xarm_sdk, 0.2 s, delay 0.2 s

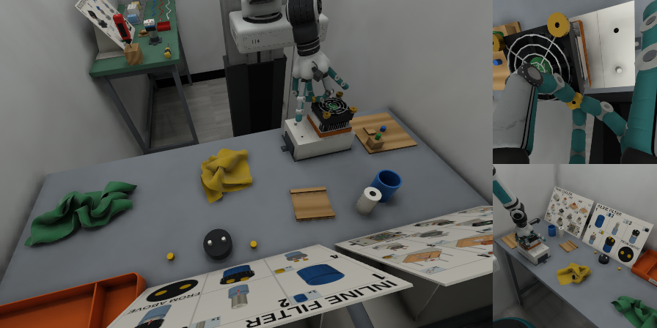R 422 78 148, 21 21 -96, -88 -39 -27, 13, tips 0 -14 130, 103 -33 137, 9 10 130, -3 14 131, -101 -33 139. Base. Camera 979 -234 578, -64 9 -76, 20 98 -6
arm.set_servo_cartesian([421.9, 77.6, 147.9, -164.0, 5.7, -64.2])
arm.set_gripper_position(68)
arm.move_thumb(0.0, -14.4, 129.6)
arm.move_index(103.2, -33.4, 137.3)
arm.move_middle(9.3, 10.3, 130.3)
arm.move_ring(-3.2, 14.3, 131.2)
arm.move_little(-100.8, -33.0, 139.4)
base.move(0.0, 0.0, 0.0)

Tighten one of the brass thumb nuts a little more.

arm.set_servo_cartesian([422.0, 78.0, 147.7, -170.1, 13.9, -98.7])
arm.set_gripper_position(0)
arm.move_thumb(0.0, 0.9, 117.5)
arm.move_index(92.9, -30.2, 143.3)
arm.move_middle(-1.1, -0.3, 119.1)
arm.move_ring(2.5, -3.6, 118.1)
arm.move_little(-100.2, -32.6, 140.0)
base.move(0.0, -0.1, 0.0)
